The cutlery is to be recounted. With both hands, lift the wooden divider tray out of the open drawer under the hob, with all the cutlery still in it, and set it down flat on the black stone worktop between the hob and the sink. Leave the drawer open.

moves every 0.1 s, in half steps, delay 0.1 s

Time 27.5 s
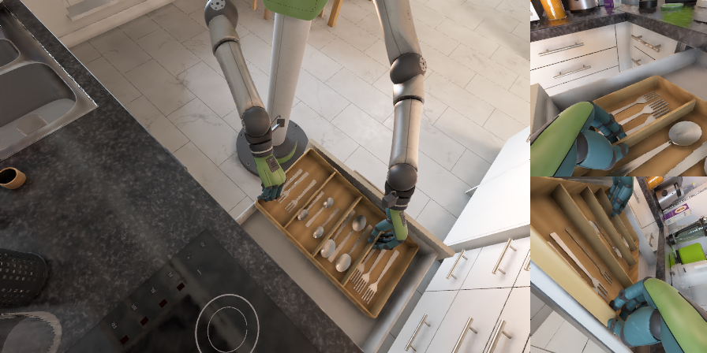C564 R512679325475594475572501431000t518542624i526555625m505557624r489558621l472554609e477614429 L595693290457587475438491578000t516459624i522443626m504445625r487448622l472448609e615631404

Lt504467481
Ri499481491 Lt504466481i497522490r501505498l500501500
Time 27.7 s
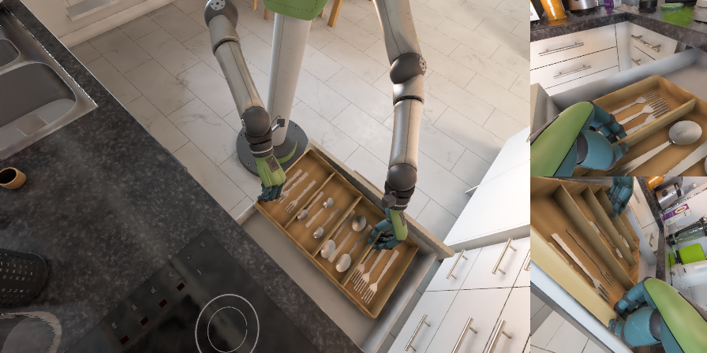C564 R512679325475594475572501431000t516542624i519555625m505557624r488559621l472554609e477614429 L595693290457587475438491578000t516458624i520444625m504446625r487448622l472448609e615631404

Ri501482492 Lm500511495
R502496499499500498500 L500494500
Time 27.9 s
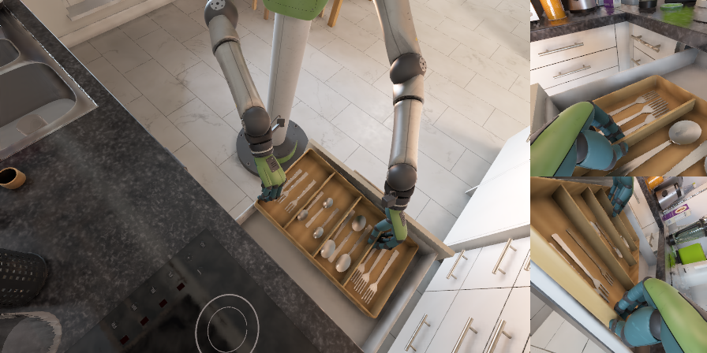C564 R512679325475594475572501431000t516542624i522555625m505557624r488559621l472554609e477614429 L595693290457587475438491578000t516458624i520444626m505446625r488448622l472449609e615631404

R502496501497500497500i497481491m499492497 L498486499498500499500
R501494504496502495500 L497474497495502497500
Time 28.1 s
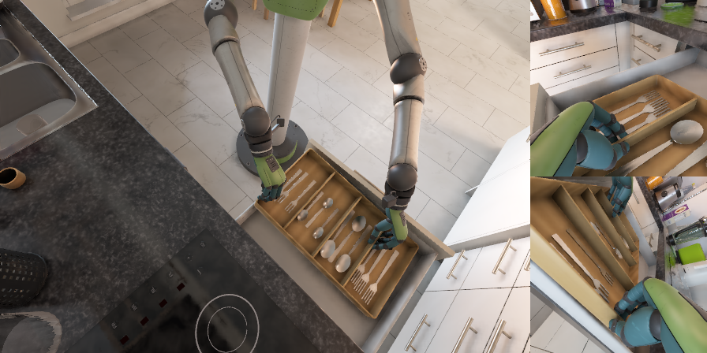C564 R512679324476594475572500431000t516542624i519555625m505557624r488559621l472554609e477614429 L595693290457587475438491578000t518458624i524444626m505446625r488449622l472449609e616631404

R502490506494502493500 L497464497494502495500t501466481m500510495
R504488505494502493500 L497456497494502493500
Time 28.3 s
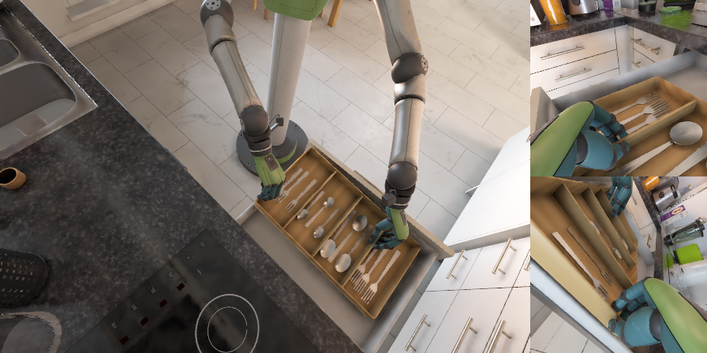C564 R512678325478594473572497430000t518541624i526554625m503557625r488558621l472554609e472615429 L595690290459588474438495578000t518458624i524444626m505446625r488449622l472449609e618630405

R502488506493502492500t503533482i493481490m501492496e465494502 L497450497492502494500e528484504
R504486505493502490500 L497448497492502494500
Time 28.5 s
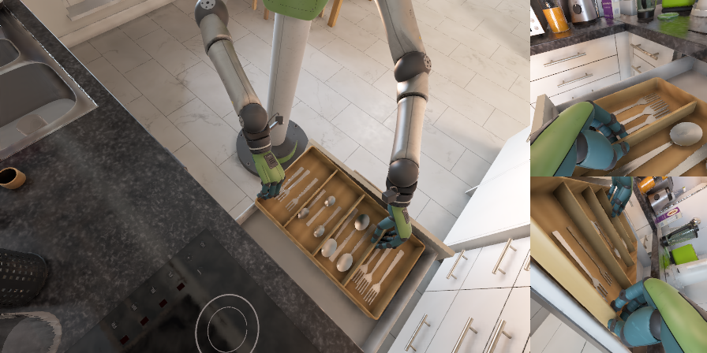C564 R512677325479594472571495430000t518541624i527554625m503557625r488557620l472554609e471615429 L595687290461588473438497579000t518458624i524444626m504446625r488449622l472449609e619630405

R504488507493502492500 L495448497491502492500
R504490507494502493500 L496456499492502494500
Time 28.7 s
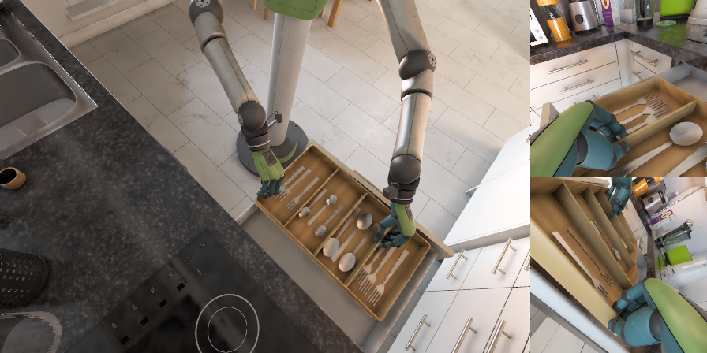C564 R512676326482593469570490430000t517541624i522555625m504557625r488558620l472554609e467614430 L595682289464588470439501579000t518458624i524444626m504446625r488449622l472449609e621628405

R504492505496502493500i498482491r500497499 L498468499495502497500
L498478499498502499500t500466481
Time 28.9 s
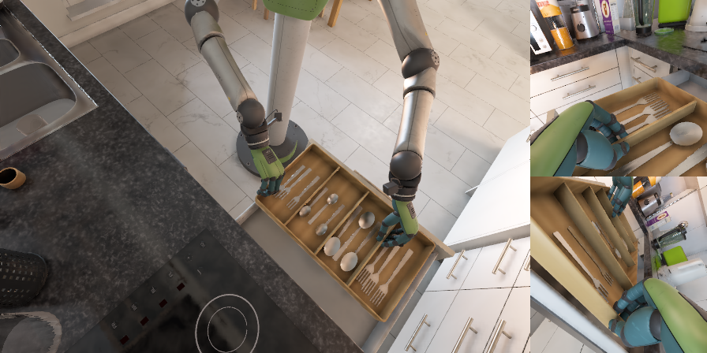C564 R512675326484593467570487429000t516541624i522555625m504557625r488558620l472554609e464614430 L595678289466588469439505579000t518458624i524444626m504446625r488449622l472449609e623627406

R502496501 L498482499
R502496501498500499500i503484493
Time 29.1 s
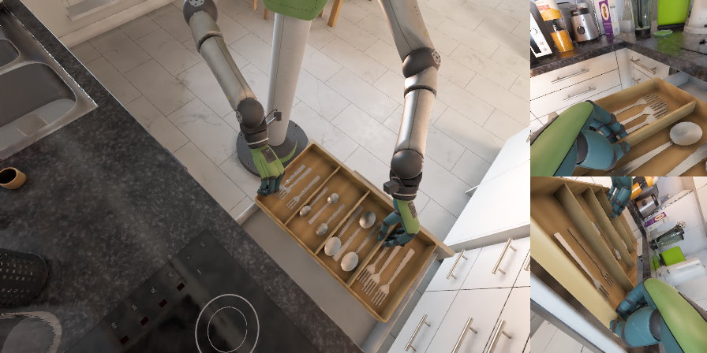C564 R513674326485593467569486429000t514541624i516555624m504557625r488558621l472554609e463614431 L595677289466589469440505580000t518459624i524444626m504446625r488449621l472449609e624627405

hold
hold
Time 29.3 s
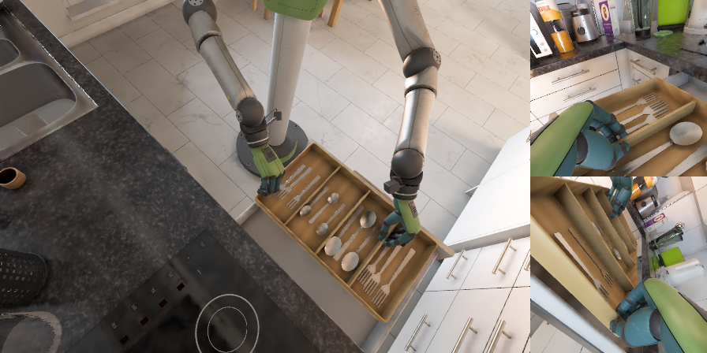C564 R513674326485593466570485430000t514541624i516555625m504557625r488558621l472554609e462614431 L595676289466589469440505580000t518459624i524444626m504446625r488449621l472449609e624627405

L498492501498500501500
hold
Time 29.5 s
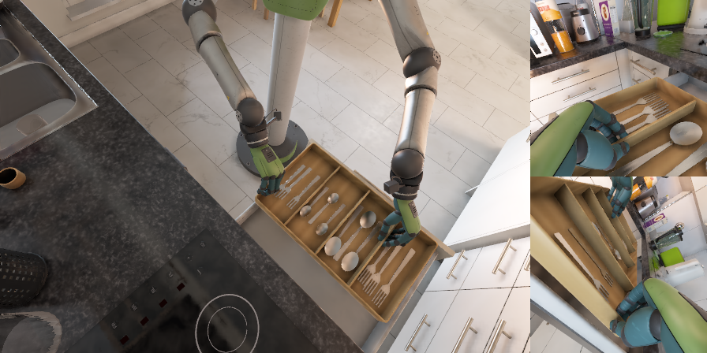C564 R513674326485593466570485430000t514541624i516555625m504557625r488558621l472554609e462614431 L595676289466589468440505580000t518459624i524444626m504446625r488449621l472449609e624627405

hold
R502486499 L499482498t499467481r500505497
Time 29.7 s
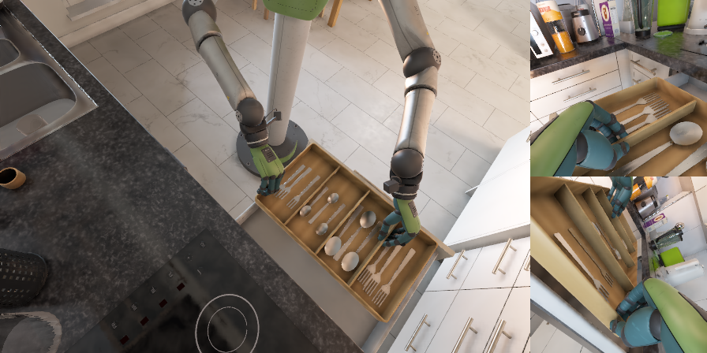C564 R513674326485593466570485430000t514541624i516555625m504557625r488558621l472554609e462614431 L595676289466589468440506579000t518459624i524444626m504446625r488449621l472449609e624627406

R502472499 L499466498
R502456499 L498448501
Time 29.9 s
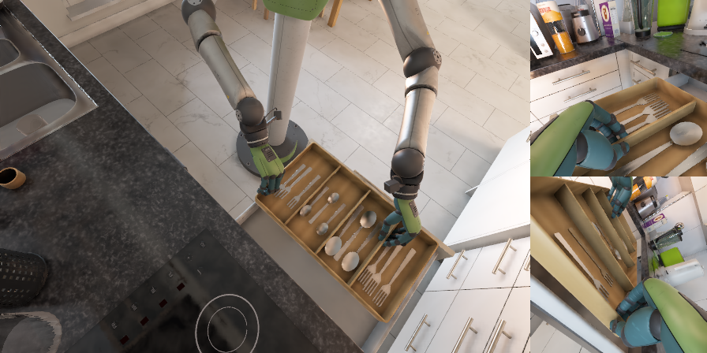C564 R513672326485593466570485430000t514541624i516555625m504557625r488558621l472554609e462614431 L595675289466589468440506579000t517459624i524444626m504446625r488449621l472449609e624627405

R499444502t505533482i503483493 L494438502496500501500
R487432504 L483424505
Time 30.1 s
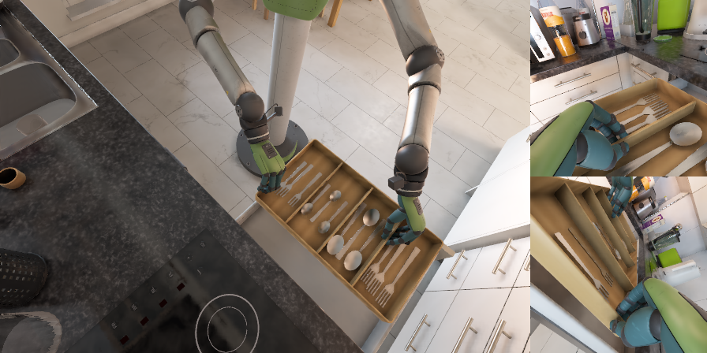C564 R513668326485593466570485430000t514541624i516555625m504557625r488558621l472554609e461612430 L595669289466589468439506579000t517459624i524444626m504446625r487449621l472449609e625625405

R471426509498502499500e454458505 L469418509
R446434516496502499500e434462516 L444426515496502501500
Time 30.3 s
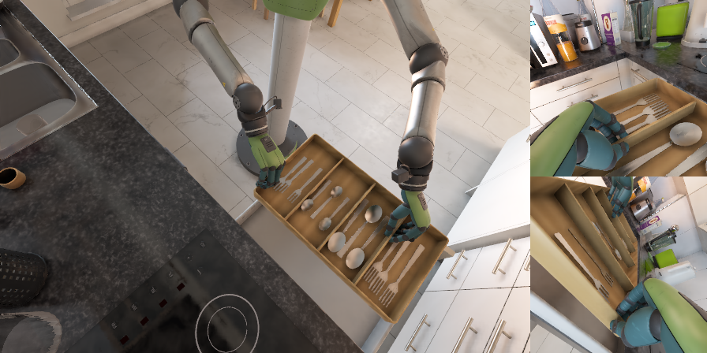C564 R510660327485593466569485430000t514542624i516555625m504557625r488558621l472554609e457608431 L593662290466588467439507579000t517459624i524444626m504446625r487449621l472449609e627624405

R427452522496500499500i503482492e423476527 L423444523e494490493
R412472526e419488535 L408464527496500501500t499467481i496523489e485498490
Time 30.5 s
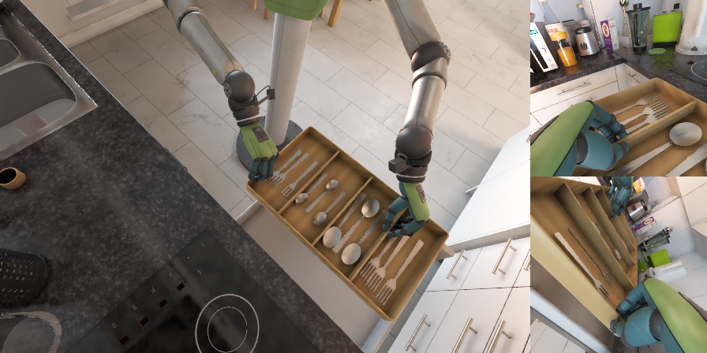C564 R504654329485592464569484430000t514542624i516555625m504557625r488559621l472554609e450604432 L586655292466588466440508579000t517459624i524444626m504447625r487449621l472449609e627622405

R407490530498500499500e420496540 L402480529494500502500
R405498530e426500545 L400490530
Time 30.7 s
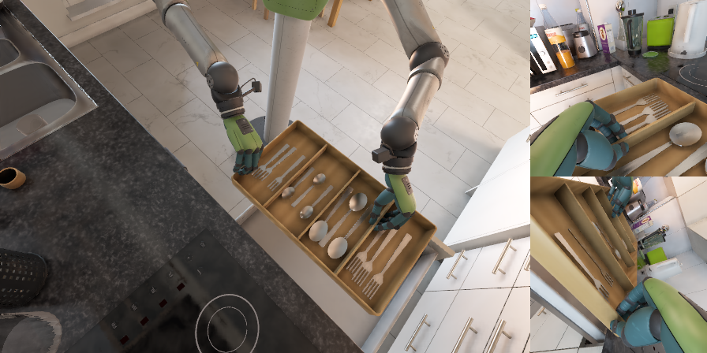C564 R494652332485592463569483430000t514542624i516555625m504557625r488559621l472554609e441602436 L576652295466587465439509579000t516459624i521444626m504446625r487449621l472449609e625622404

R405500530e432500545 L402494529
R405498530e437500548 L402494529
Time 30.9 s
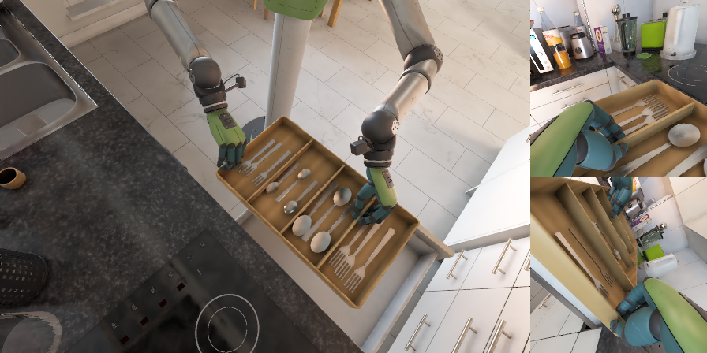C564 R484652336485592463569483430000t514542624i517555625m504557625r488559621l472554609e433602441 L566652298466587464440509579000t515458624i519444626m504446625r487449621l472449609e622623403

R405500530500502500500e441500549 L402494529
R405500530e446500549 L402494529498502501500
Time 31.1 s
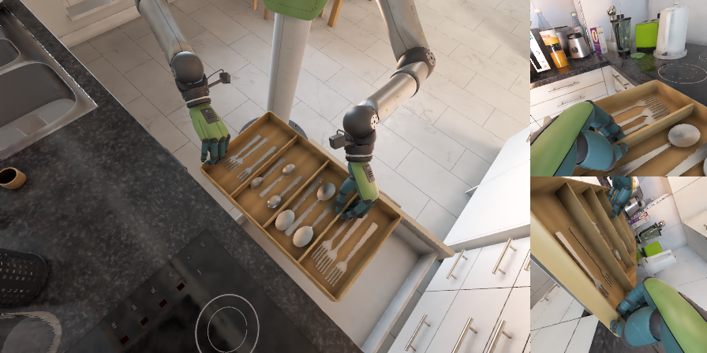C564 R473652339485592463569483430000t514542624i517555625m504557625r488559621l472554609e426602446 L555652301466587464440509579000t515459624i519444626m504446625r487449621l472449609e617624401

R403498531e450502550 L402494529
R405498530e454504549 L402494529
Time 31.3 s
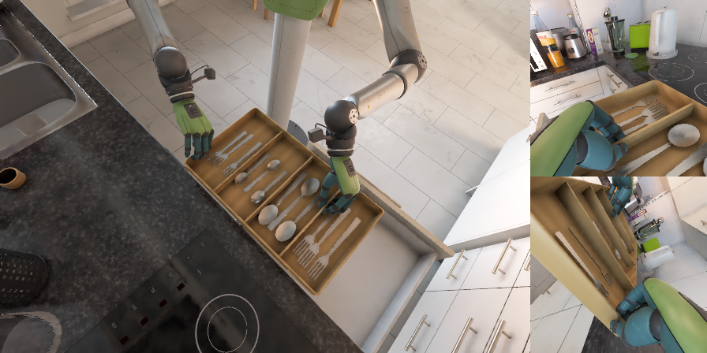C564 R460652343485592463569483430000t514542624i517555625m504557625r488559621l472554609e418602454 L542652305466587464440510580000t515459624i519444626m504446625r487449621l472449609e608626399

R404500529i503481491m501491495e460504549 L405492530
R404500529e464504548 L405492530
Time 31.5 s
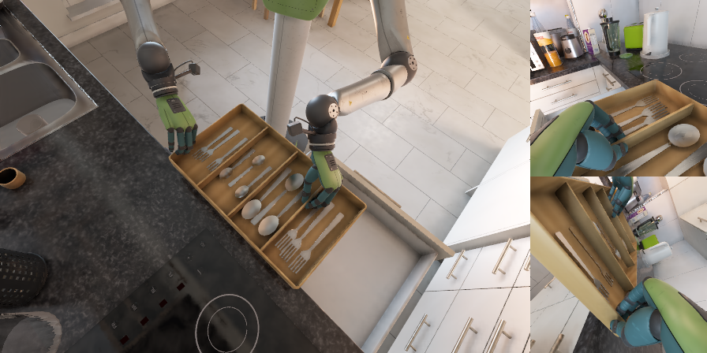C564 R452652346485592463569483430000t514542624i517555625m504557625r488559621l472554609e415603457 L534652308466587464440510580000t515459624i519444626m504446625r487449621l472449609e604626399

R405498530e466506548 L402494529t500467482i500522490
R403500531t504533482i500483492e470508546 L400496530
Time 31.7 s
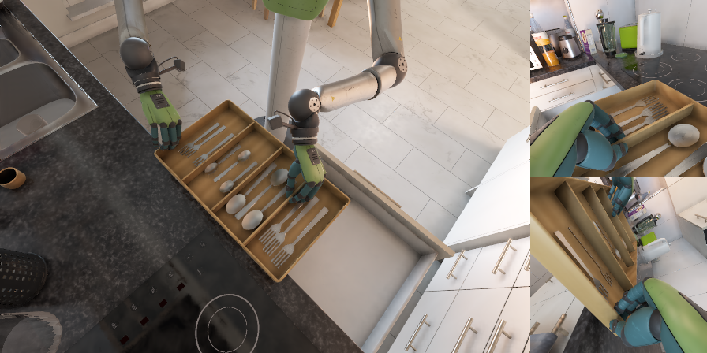C564 R442652349485592463569483430000t515542624i521555625m505557625r488558621l472554609e412603462 L524651311466587464440510580000t515459624i519444626m504446625r487449621l472449609e597627398

R403498531e475508543 L402496529
R405500530500502500500i497485493e478508540 L404496529
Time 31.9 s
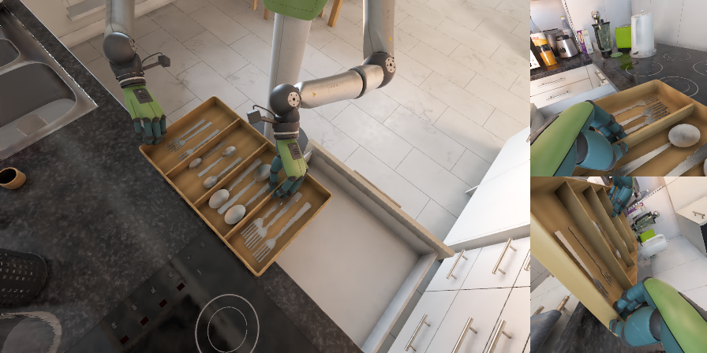C564 R431652352485592463569483430000t515541624i525554625m505557625r488558621l472554609e408604467 L513651314466587464440510580000t515459624i522444626m504446625r487449621l472449609e589627397

R407500530i494488495e483508534 L404494529
R405500530i494487494e486508529 L403496531
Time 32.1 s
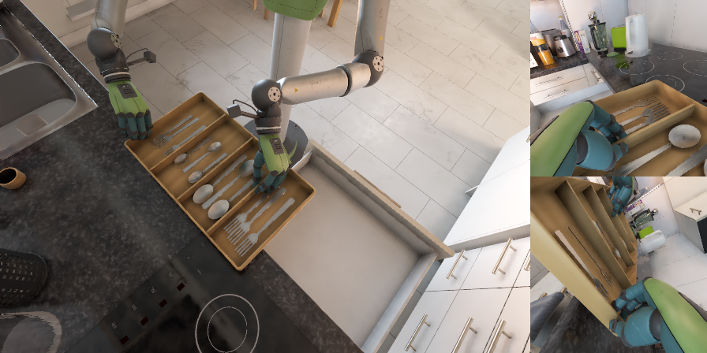C564 R421652356485592463568483429000t515542624i523555625m505557625r488558621l472554609e406605471 L503651317466587464440509580000t515459624i522444626m504446625r487449621l472449609e580626397

R402498529i498484492e489506526 L403498531
R404498529e491506519 L405496530
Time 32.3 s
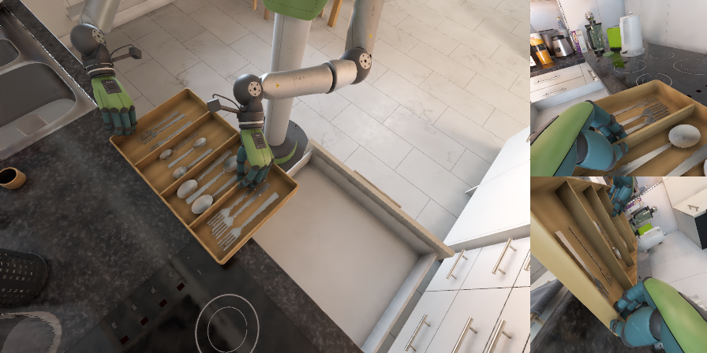C564 R410652359485591463569482429000t514542623i521555625m505557625r488559621l472554609e404606475 L492651321466587464440509580000t515459624i522444626m504446625r487449621l472449609e571625398

R405500530e494504514 L407498530e415470517
R405500530e498502507 L406498528500500500500e415452517
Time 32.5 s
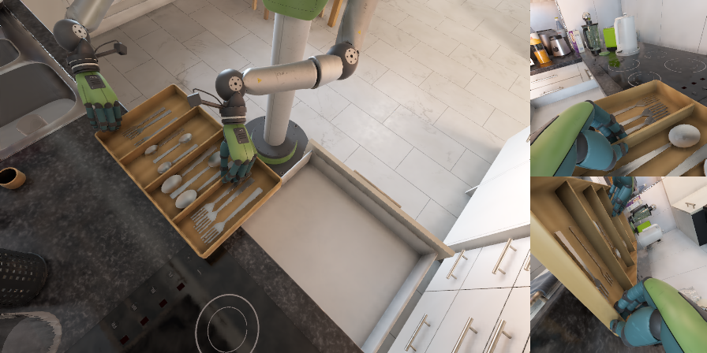C564 R400652362485591463569482429000t514542623i521555625m505557625r488559621l472554609e404607477 L482652324466587464440509580000t516459624i522444626m504446625r487449621l472449609e561623400

R406502528e502502499 L408500527e413442522
R418512526500500500500 L422508525e419450528
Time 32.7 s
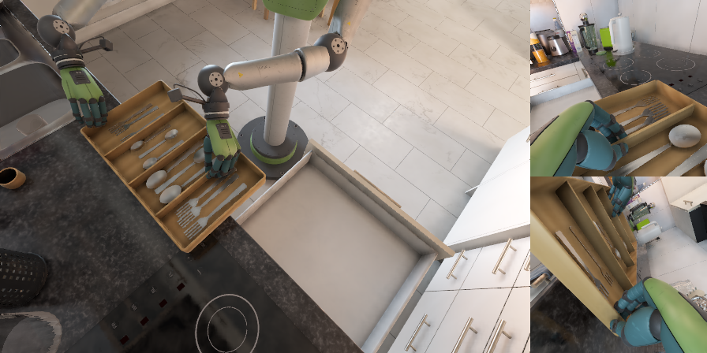C564 R389652365485591462569482430000t514542623i521555625m505557625r488559621l472554609e403607478 L471652327466587465440509580000t516459624i522444626m504447625r487449621l472449609e552618402

R435524521 L439520520500500500500e425466537
R458534513 L462532511e442482536
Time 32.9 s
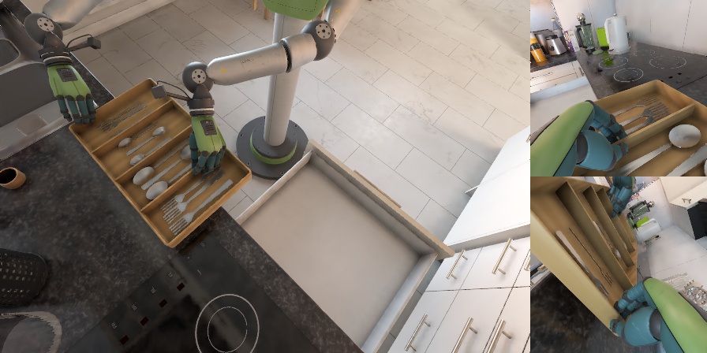C564 R381654368485591462569482430000t514542623i521555625m505557625r488559621l472554609e404607477 L463654330466587465440509580000t516459624i522444626m504447625r487449621l472449609e542613406

R475540507 L479538506t499466481i497522489m501508496e460494528
R489536505 L492532502e477502519
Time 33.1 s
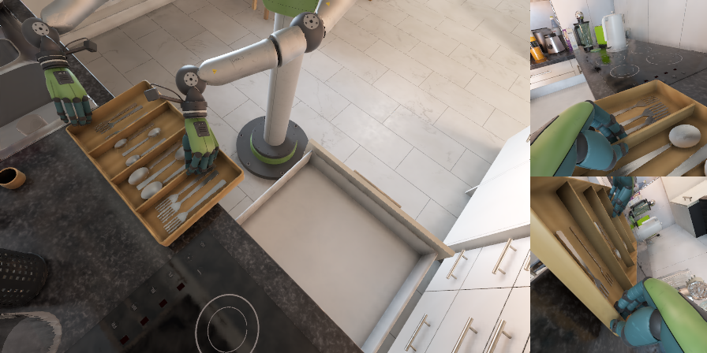C564 R377659369485591462569482430000t514542623i521556625m505558625r488559621l472554609e406610474 L459660331466587465440509580000t516459624i522444626m504447625r487450621l472449609e533610412

R495530504 L498524501
R496518501 L500516500
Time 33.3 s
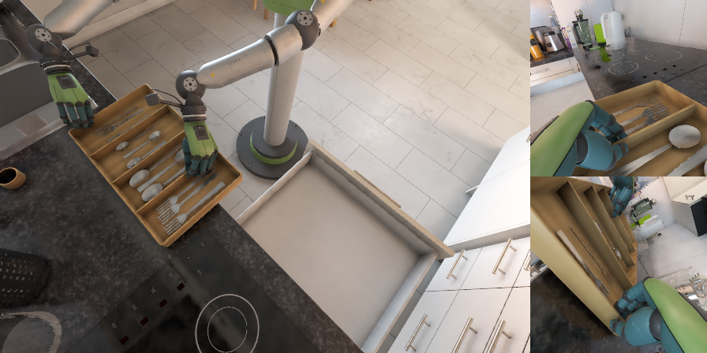C564 R376662370485591462569482430000t514542623i521556625m505558625r488559621l472554609e406611474 L458662332466587465440509580000t516459624i522444626m505447625r487449621l472449609e532611413

R498510501 L502510499
R499508502t506531483i499482492m500490495
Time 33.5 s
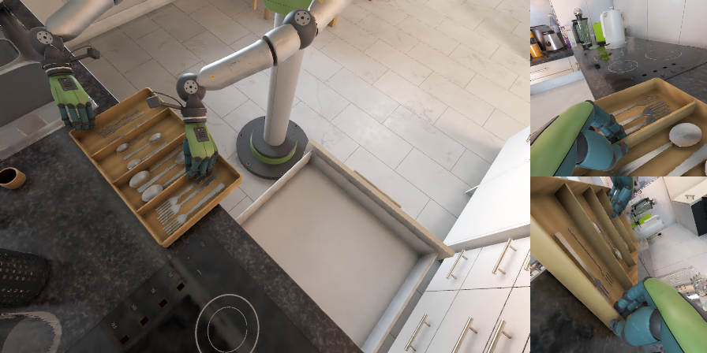C564 R376663369485591462569482430000t514543623i521556625m505558625r488559621l472554609e407612473 L458664332466587465440509580000t516459624i522445626m505447625r487449621l472449609e531611414

hold
Ri497484493
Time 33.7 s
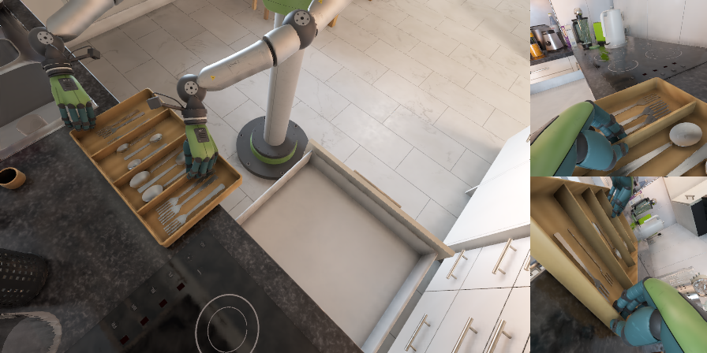C564 R376663369485591462569482430000t515542623i526555625m504558624r488559621l472554609e407612473 L458664332466587465440509580000t516459624i522445626m505447625r487449621l472449609e531612415

Ri493486494
R499508502t504525488i494489496m500493497r500497499 L501500498t499474487i498517492m500506497r501503499
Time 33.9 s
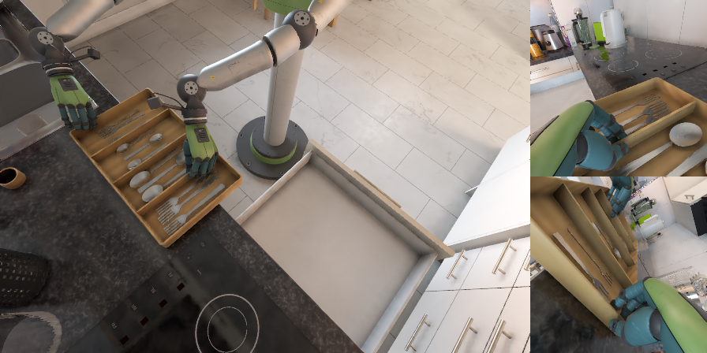C564 R376663369485591462569482430000t515542623i525555625m504558624r488559621l472554609e407612473 L458664332466587465440509580000t516459624i522445626m505447625r487449621l472449609e531612414

R498504501t502508497i501495499m500497499r500498499 Lt499491497i499506498m500502499r500501500
R498500501t501499501i504499500m501500500r501500500l500501500 L500498500t500501500i500499500m500499500r500499500l500499500
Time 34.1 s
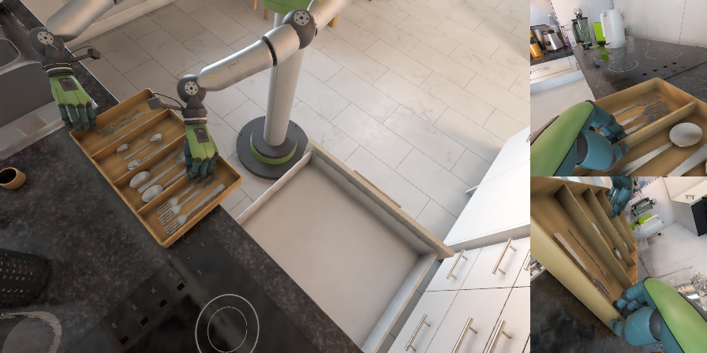C564 R376664369485591462569482430000t514543623i524556625m504558625r487560621l472554609e407612473 L458665331466587465440509580000t516460624i522445626m505447625r487449621l472449609e530612415

Rt501498500i503500499m500501500r500501500l500502500 L500494500t500501500i500498500m500498500r500498500l500498500
R499500502t500498500i502501499m500501500r500502500l500503500 Lt500500499i500498500m500498500r500497500l500497500
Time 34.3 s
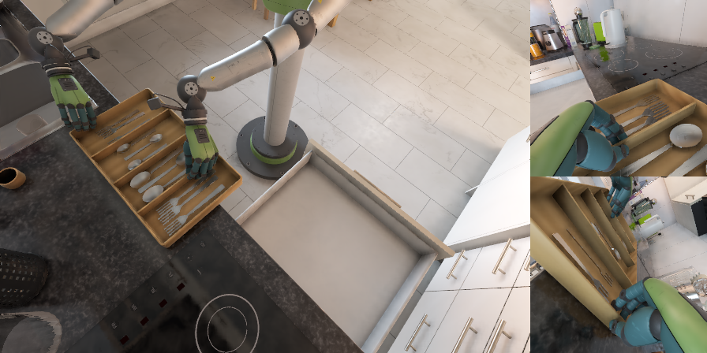C564 R376663369485591462569482430002t515541624i527556626m505559625r488560621l472554609e407612473 L458665331466587465440509580002t515462625i522444626m505446625r487449621l472449609e530612415

R501494502t500498499i502502499m500502499r500502500l500503500 L500496500t500501499i500498500m500497500r500497500l500497500
R500488500t500492500i500505500m500506500r500506500l500508500 L500494500t500504500i500495500m500494500r500493500l500494500
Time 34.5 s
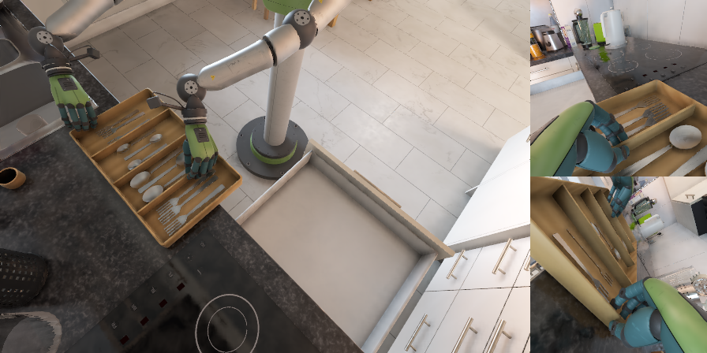C564 R376663370485591462569482430004t515540624i528558625m504560625r488562621l472556609e407612473 L458664331466587465440509580004t515463624i522442626m505445625r487447621l472447609e531611414

R500472500t500486501i497511500m500511500r500511500l500513500 L500486500t500511500i500490500m500489500r500492500l500484500
R505458503t500486501i495511501m500511501r500510500l500510500 L501476502t500514500i500489500m499487500r500487500l499486501
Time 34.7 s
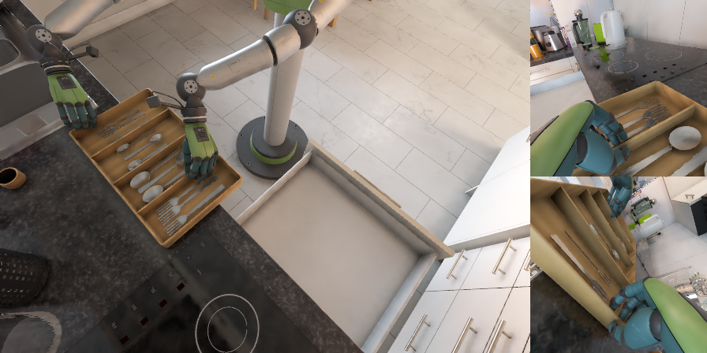C564 R376661370485591462569482430011t515536624i529560625m504563625r488565621l472560610e406611473 L458663331466587465440509580010t515465624i522440626m505441625r487443621l473444609e531611414

R527448515i495508500m500506500r500505500l501509500 L504462505t500510500r500488501l500491500
R552454528m500501500r500500501l500505500 L509452510r500491501l500493500
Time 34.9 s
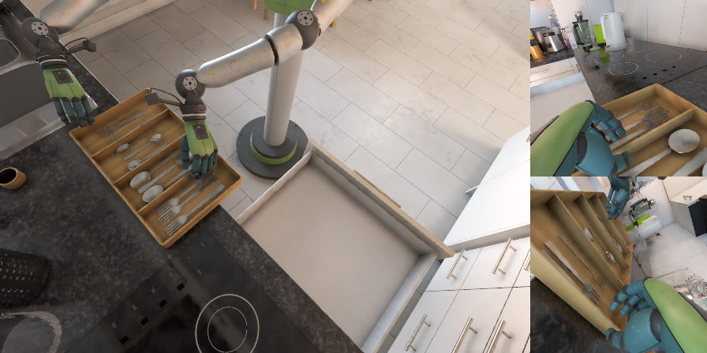C564 R377656370485591462569482429028t515526624i525569625m504571625r488572621l472568610e405609475 L458660332466587465440509580027t515474624i522432626m505432625r487436621l472432610e532610413

R573474541t500498500i497501500m500499500r500498500e466480581 L519460521500502500500i499499500e557486454
R582492544502500499500 L530476531502506499500e573488449
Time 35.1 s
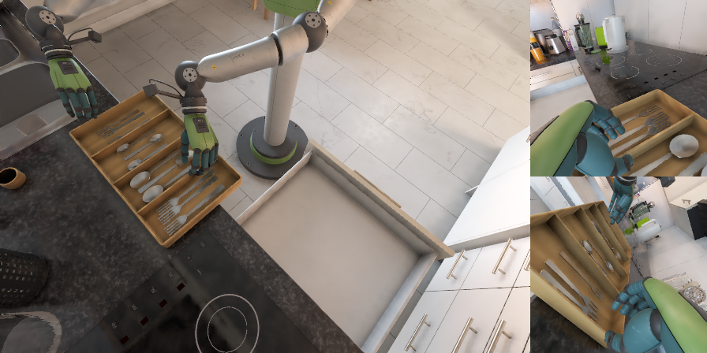C564 R384651374484591462569483429032t515524624i523570625m504571625r488572622l472572610e401608483 L459654333466587464440509580032t515477624i522430626m504430625r487430622l472429609e536609409

R587500547504502499500 L539490539504510499500e582496453
R587502547505504496500 L540498542504512499500
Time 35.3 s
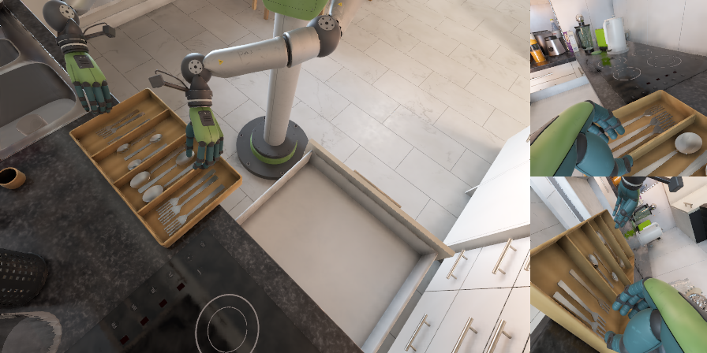C564 R393651379484592464568484429032t515524624i522571625m504571625r488571621l472572610e398605492 L463651337465587466443509581032t515477624i521430626m504430625r487430622l472427609e544608403

R586500545507504496500 L539502541504516499500
R586500545508504498500 L539504541504520499500
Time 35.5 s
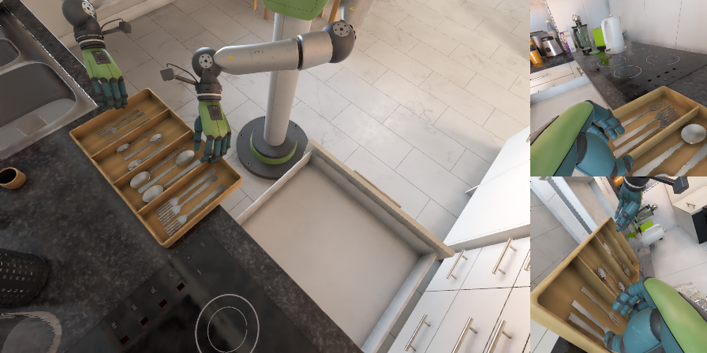C564 R402652384484593466567484427032t515524624i522570626m504571625r488571621l472572610e396603499 L468651341464588468447509584032t515477624i521430626m504430625r487430622l472427609e553608399

R586500545508504498500 L541502540505520496500
R585500546508504498500 L539502541505518496500e566500483
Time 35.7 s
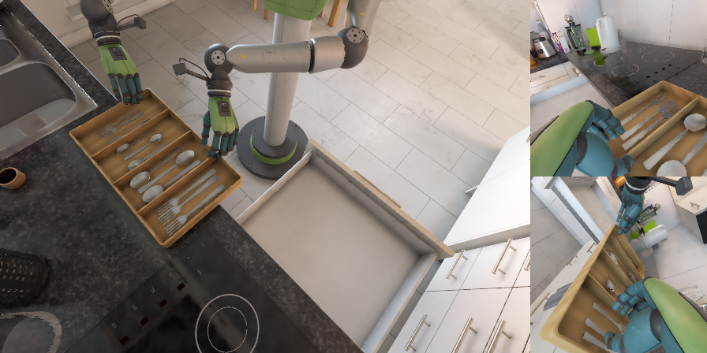C564 R412652389484594469565486426032t515524624i522570626m504571625r488571621l472572610e395602503 L472652346463588472453508588032t515477624i521430626m504430625r487430622l472427609e561610396

R585500546508504498500 L537506541504516499500e561500486
R585502548508504498500 L536512537504514499500
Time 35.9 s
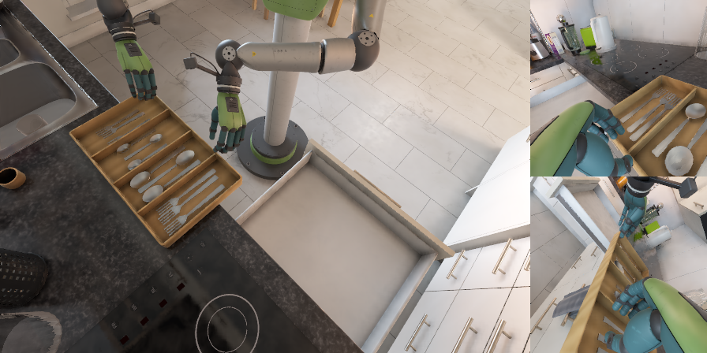C564 R421652395484595472564488424032t515524624i522570626m504571625r488571621l472572610e395600506 L476652351462589476459507591032t515477624i521430626m504430625r487430622l472427609e568610394

R582510544 L527530527504510499500
R575524540503502497500 L515544516502506499500
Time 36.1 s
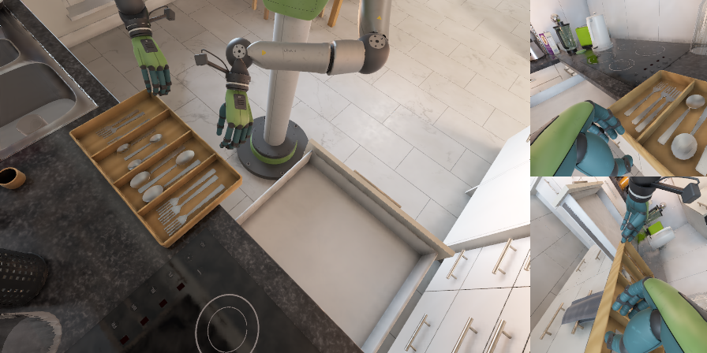C564 R431652400484595474563490423032t515524624i522570626m504571625r488571621l472572610e395599508 L480653354461589479464506593032t515477624i521430626m504430625r487430622l472427609e575610393

R548542528 L506548507
R520556513 L502542501
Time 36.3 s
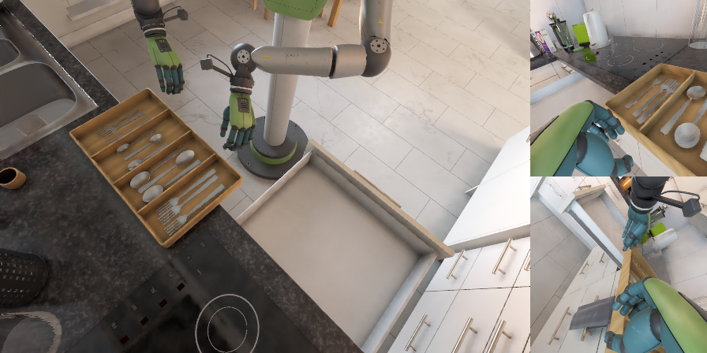C564 R439657404484595475562490422032t515524624i522570626m504571625r488571621l472572610e395601510 L482660356461590480466506594032t515477624i521430626m504430625r487430622l472427609e578615393

R505556503 L498532501e499510502
R499542498 L498524499
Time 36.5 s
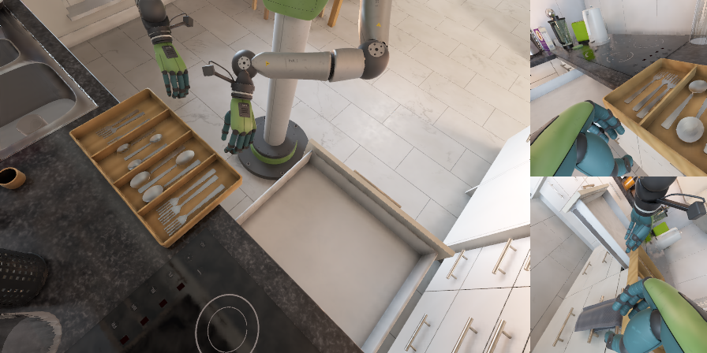C564 R440662405485596475562490422032t515524624i522570626m504571625r488571621l472572610e395602509 L482663356461590480465506594032t515477624i521430626m504430625r487430622l472427609e578616394

R493522492 L493512490
R485506484 L485506484
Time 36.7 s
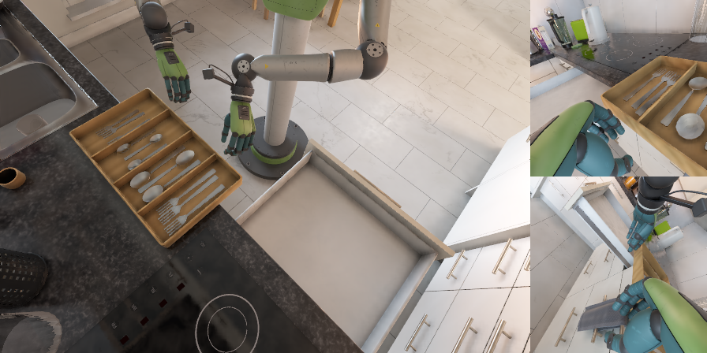C564 R439666404485596475562490422032t515524624i522570626m504571625r488571621l472572610e395603509 L481665356461590480466506594032t515477624i521430626m504430625r487430622l472427609e577616394

R480500481 L480500481
R479498479 L480498481
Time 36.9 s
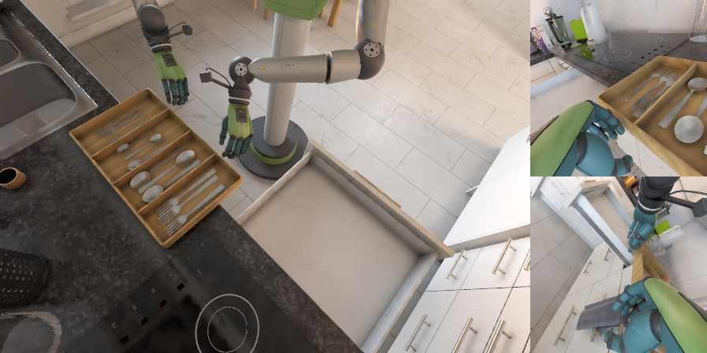C564 R437666402485596475562490422032t515524624i522570626m504571625r488571621l472572610e395604507 L479666354461590480466506594032t515477624i521430626m504430625r487430622l472427609e575617394

R476500474e501494483 L478498475
R470500469 L470498469i501499500
